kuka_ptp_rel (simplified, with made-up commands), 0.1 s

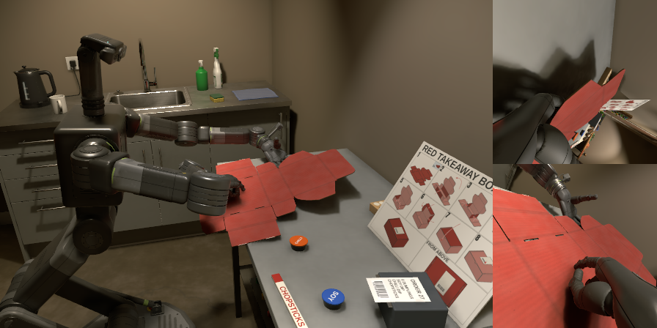R joints 90 32 -108 129 17 -71 92, 429 -11 850, 26 12 -96, 88 39 28, 0, tips 32 78 94, 29 110 121, 5 40 64, -10 38 59, -22 37 54. L joints 66 28 -51 40 138 -68 62, 667 139 948, 0 -91 42, -47 37 80, 96, tips 15 12 123, 20 -106 123, 4 -106 125, -13 -107 122, -28 -105 102. Torso joints 239. Base. Camera 259 -1242 1530, 17 90 -40, 98 -20 -3

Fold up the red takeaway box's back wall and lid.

R: PTP_REL {A1 -0.72, A2 -0.11, A3 -0.17, A4 -0.36, A5 -1.03, A6 -0.02, A7 0.20}
L: PTP_REL {A1 0.04, A2 -0.10, A3 0.00, A4 -0.24, A5 0.00, A6 -0.09, A7 -0.08}
L: SET_index({index_x 0.3, index_y 1.6, index_z 0.6})
